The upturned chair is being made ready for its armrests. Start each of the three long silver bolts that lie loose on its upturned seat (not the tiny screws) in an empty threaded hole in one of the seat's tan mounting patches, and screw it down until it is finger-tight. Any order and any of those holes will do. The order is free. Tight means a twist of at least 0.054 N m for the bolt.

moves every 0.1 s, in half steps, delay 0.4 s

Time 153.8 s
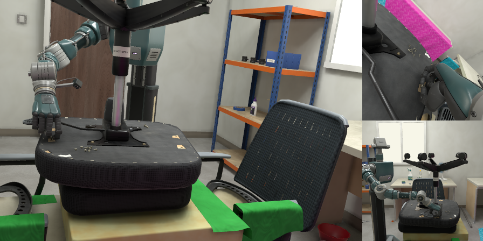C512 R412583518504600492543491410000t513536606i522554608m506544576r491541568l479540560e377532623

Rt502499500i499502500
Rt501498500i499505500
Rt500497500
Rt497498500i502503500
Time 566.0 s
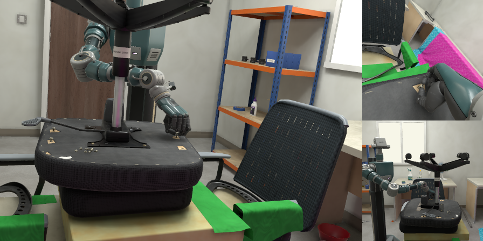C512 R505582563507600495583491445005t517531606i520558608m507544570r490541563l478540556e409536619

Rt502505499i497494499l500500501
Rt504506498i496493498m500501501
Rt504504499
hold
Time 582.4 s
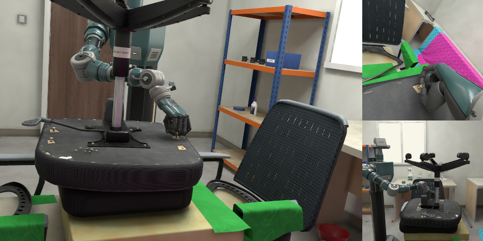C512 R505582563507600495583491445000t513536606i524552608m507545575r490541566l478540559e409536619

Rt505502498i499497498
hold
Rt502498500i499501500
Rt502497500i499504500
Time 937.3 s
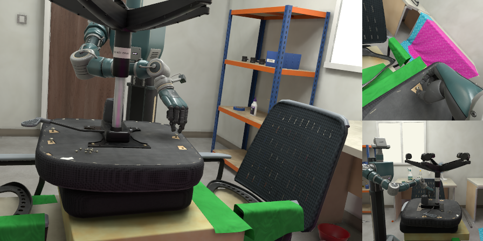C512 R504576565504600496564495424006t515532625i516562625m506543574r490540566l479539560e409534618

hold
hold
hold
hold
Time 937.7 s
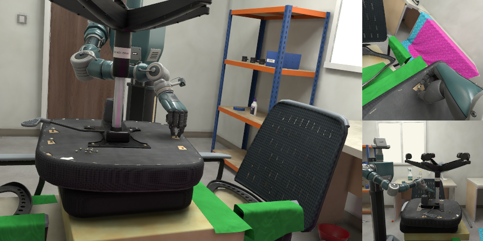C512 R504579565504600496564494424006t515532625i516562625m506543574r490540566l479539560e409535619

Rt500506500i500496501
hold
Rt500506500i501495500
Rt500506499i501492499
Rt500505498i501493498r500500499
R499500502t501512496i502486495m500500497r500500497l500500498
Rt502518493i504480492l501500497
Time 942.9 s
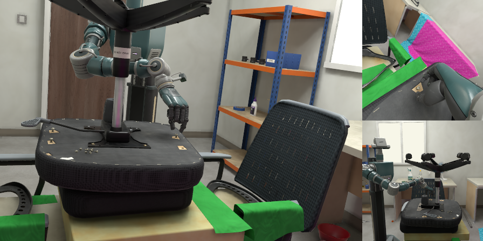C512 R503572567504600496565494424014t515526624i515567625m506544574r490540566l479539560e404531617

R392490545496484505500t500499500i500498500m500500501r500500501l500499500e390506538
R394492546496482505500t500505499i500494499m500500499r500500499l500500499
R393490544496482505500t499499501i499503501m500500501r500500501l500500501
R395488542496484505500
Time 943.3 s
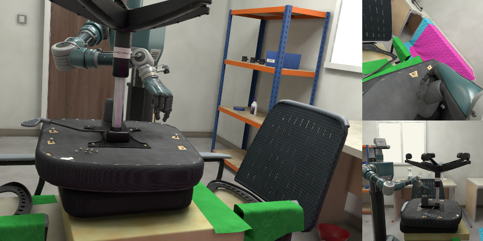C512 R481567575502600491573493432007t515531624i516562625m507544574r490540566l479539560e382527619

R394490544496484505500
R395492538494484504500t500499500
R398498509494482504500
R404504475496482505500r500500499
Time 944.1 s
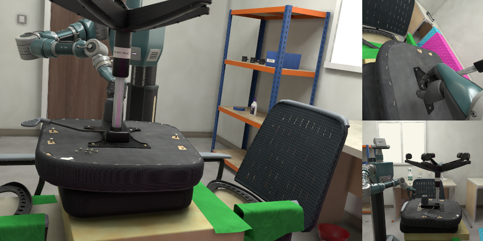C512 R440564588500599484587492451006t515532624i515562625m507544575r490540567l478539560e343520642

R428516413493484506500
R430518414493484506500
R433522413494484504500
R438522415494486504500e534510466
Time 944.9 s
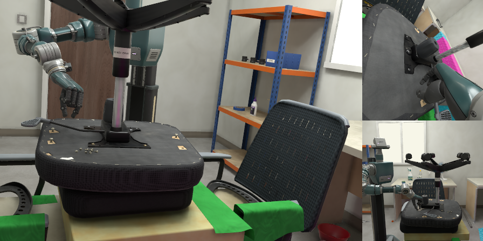C512 R410571553500597477596494472006t515531624i515562625m507544575r490540566l478539560e346520639

hold
R501500503499500502500
hold
hold
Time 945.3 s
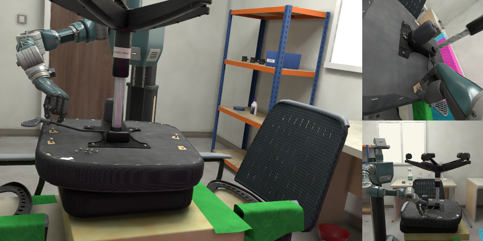C512 R404575544500597476597494475006t515531624i515562625m507544575r490540566l478539560e350521635

R504498502
hold
hold
hold
R503500499
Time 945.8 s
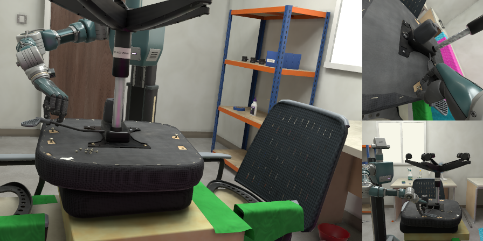C512 R404575545499597476597495475006t515531624i515562625m507544575r490540566l478539560e350521635

hold
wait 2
R506504496
R510510491
R509512489
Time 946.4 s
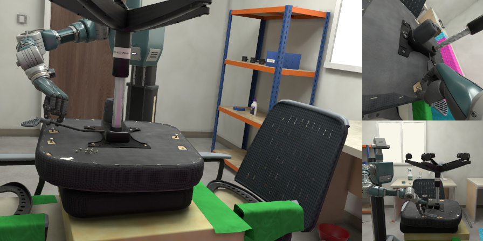C512 R404575544499597476597495475006t515531624i515562625m507544575r490540566l478539560e350521635

R504510491
R500506494
R501504498
hold
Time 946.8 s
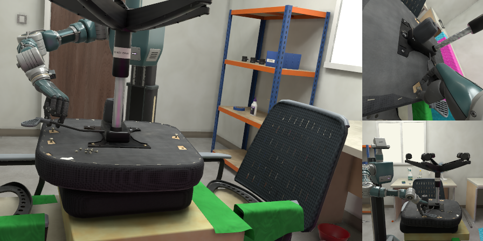C512 R405576543499597476597495475006t515531624i515562625m507544575r490540566l478539560e352522633

hold
hold
hold
hold
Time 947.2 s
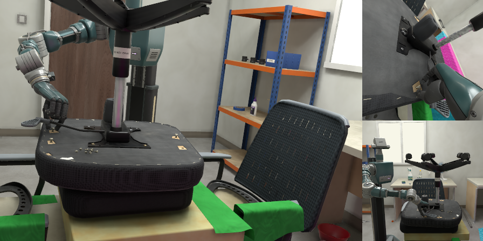C512 R405577542499597476597495475006t515531624i515562625m507544575r490540566l478539560e353522633

R502502501
hold
R504502502
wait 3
Rt500503500i500497500
Rt500505500i501495500
Rt500505500i501495500
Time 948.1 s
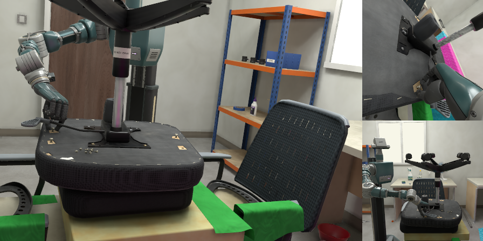C512 R405578542499597476597495475006t515532624i515561626m507544575r490540566l478539560e353523633

Rt500505500i501494500
Rt500500499i500495500
R502500501t500505498i500496498m500500499l500500499
Rt501511497i502490496m500500497r500501498l501500497
Rt502517494i503486493r500500497
Ri503485494m500500497r500500497l501501497
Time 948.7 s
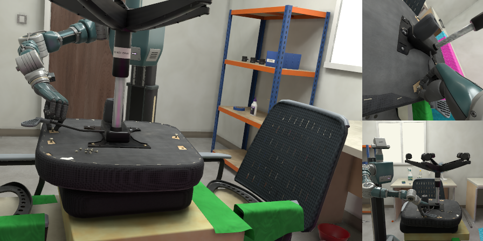C512 R405578542499597475597495475000t515535625i516557626m507544575r490540566l478539560e353523633

Ri502485494m500500497r500500497l501500497
Rm500500497r500500497l501500498
Rt501515495i502484494m500500497r500500497l500500498
Rm500500497r500500497l500500498
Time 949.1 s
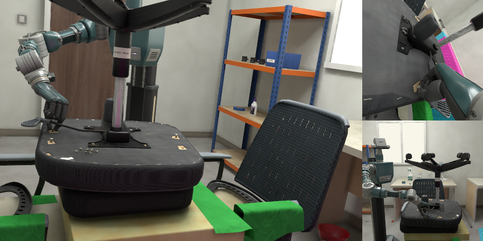C512 R405578542499597475597495475000t515537624i517556625m507544572r490540564l479539557e353523633

hold
Rm500500497r500501497l500501498
hold
Rm500500497
Rr499501499l500501499
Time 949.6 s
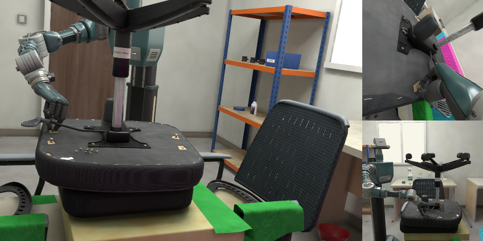C512 R405578542499597476597495475000t515537624i516556625m507544566r490540558l479540553e353523633

hold
Rt502519493i503481492m500501499r500502499l500501499
Rt504528487i506472485
R502502501t504531486i506470484
Rt504531485
hold
Ri506470483
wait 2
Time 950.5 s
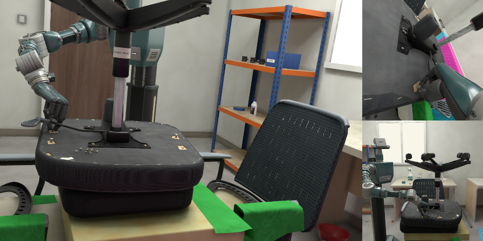C512 R405578541499597476597495475000t515537624i516555625m507545563r490543556l478542551e353523633

hold
R502500501
hold
hold
Rt509529486
Rt512529486
Rt512529486
hold
R503498503
Rt505529487
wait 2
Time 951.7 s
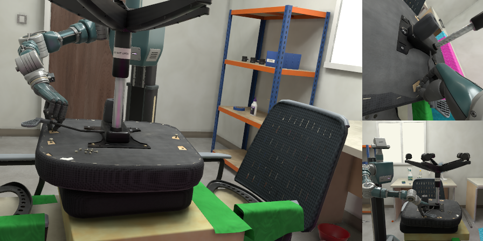C512 R405578541499597475597495475000t521537624i516555625m507545563r490543556l478542551e353523633

hold
hold
hold
hold
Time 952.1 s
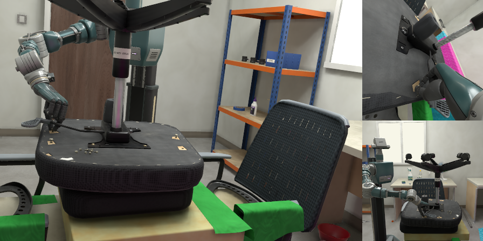C512 R405578541499597475597495476000t523538624i516555625m507545563r490543556l478542551e353523633

Rt503529487
R504488506t500518493i503481491
R503478508
R504472510
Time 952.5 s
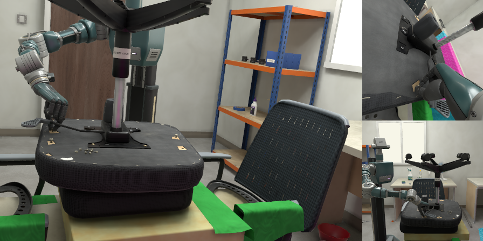C512 R405578541499597475597495476000t523538624i516555625m507545563r490543556l478542551e353523633

R501478509
R504488506t497513495
hold
hold
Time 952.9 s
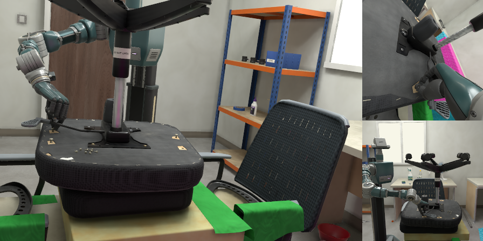C512 R405575542499597475597495475000t527543622i522551624m507545563r490543556l478542551e352521633

hold
Rt491495501i497495498
Rt492495501i500502500
Rt492495501i499502500
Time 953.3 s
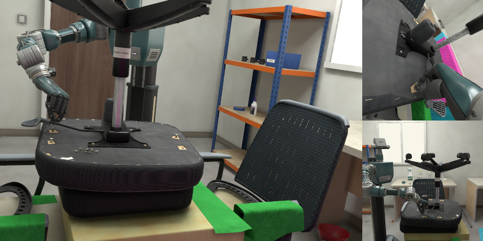C512 R405574543499597476597495475000t527543623i523551624m507545563r490543556l478542551e351521634

Rt495495501
Rt498494501i500502500
Rt499494501i500502500
Rt499495500
Rt499495500i499502500
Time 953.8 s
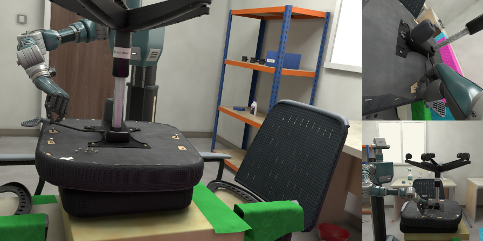C512 R405574543499597476597495475000t518536624i521552624m507545563r490543556l478542551e351521634

Rt499495500i499502500
Rt499495500i499503500
Rt500497500i500503501
Rt500499500i501504501
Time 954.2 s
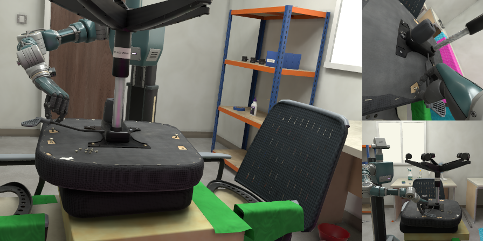C512 R405574543499597476597495475005t517530625i521555624m507545563r490543556l478542551e351521634

Ri501504501
hold
Ri500503501
Ri500503501
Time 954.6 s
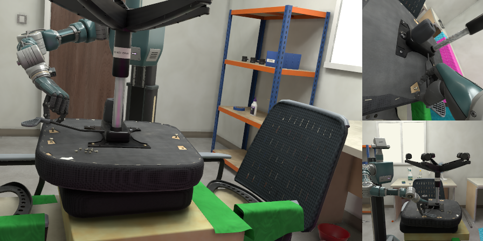C512 R405574543499597476597495475012t517525625i521558624m507545563r490543556l478542551e351521634

hold
R503498503i500501500
R505484519500502500500
R505466539501504498500
R496456561499514491500
R487458573502522486500
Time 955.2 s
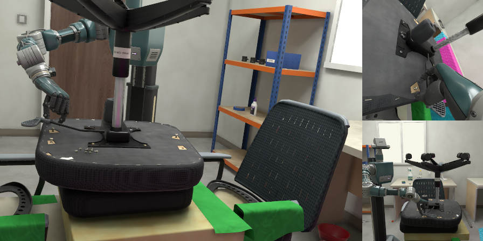C512 R405574543499597476597495475014t517526625i521563626m507545563r490543556l478542551e351521634

R487474555501518487500
R497488523
hold
R505500498
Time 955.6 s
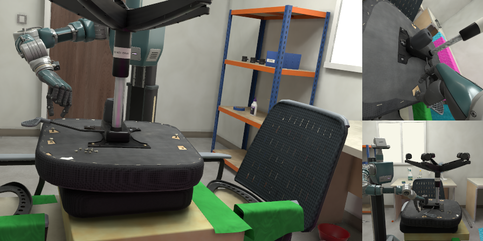C512 R404566554502597476594490467014t517526625i521563626m507545563r490543556l478542551e341519644

R502498505500502500500t499499500i497503500m499498511r500497510l501497508
R491486531500512494500t498494500i494511500
R480474559501524487500t498488500i496516500m500498508e455488566
R472464577501530481500t499484500i497518500m500501503e446482588
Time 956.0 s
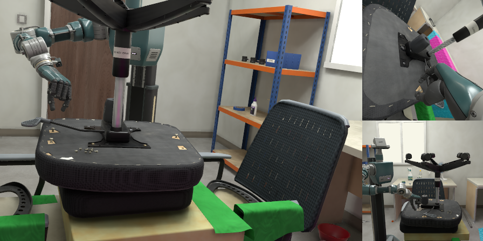C512 R404565556504597476592487464014t517526625i521563626m507545563r490543556l478542551e339519646

R474464582502532479500t500482500i499518500l500500501e449480594
R475466580502532479500t500485500i499514500
R475468579503532482500
R475466579503532482500
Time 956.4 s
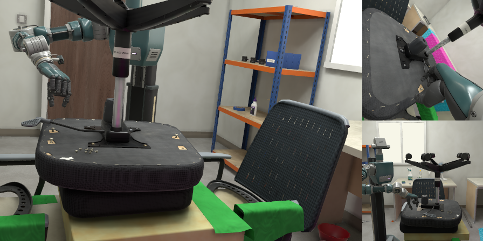C512 R400561566508597475585481451031t515515625i516579626m506543573r490540566l479539559e331516658

R476466577501530481500
R480472563503526484500
R487480547503518488500
R496490524500510494500
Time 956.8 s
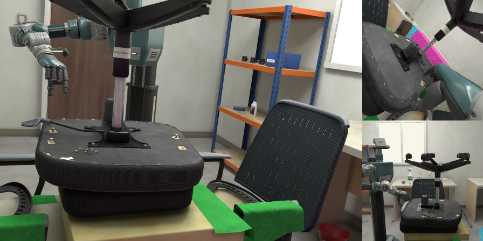C512 R394554582515595474568471433053t515500625i515593626m506544574r490540566l479539559e324512678

hold
hold
hold
hold
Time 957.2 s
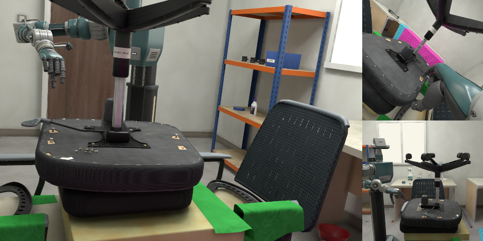C512 R391549593520594472555466424054t515500625i515593626m506544574r490540566l479539559e322509692

hold
hold
hold
hold
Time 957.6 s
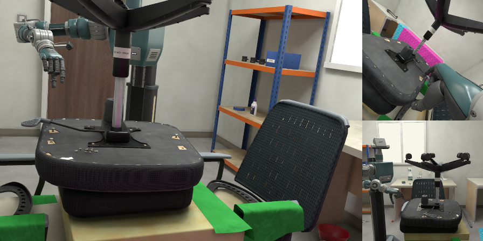C512 R391550593520594472555466424054t515500625i515593626m506544574r490540566l479539559e322510692

hold
hold
hold
hold
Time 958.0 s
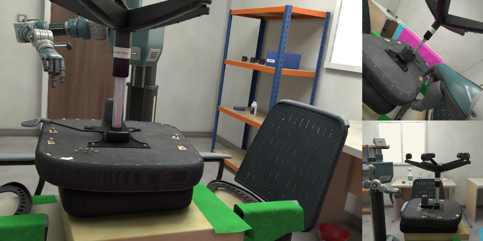C512 R391550593520594472555466424054t515500625i515593626m506544574r490540566l479539559e322510692

hold
hold
hold
hold
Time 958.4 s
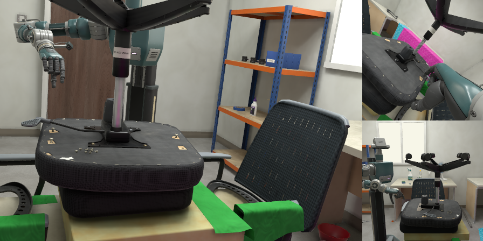C512 R391550593520594472555466424054t515500625i515593626m506544574r490540566l479539559e322510692

done
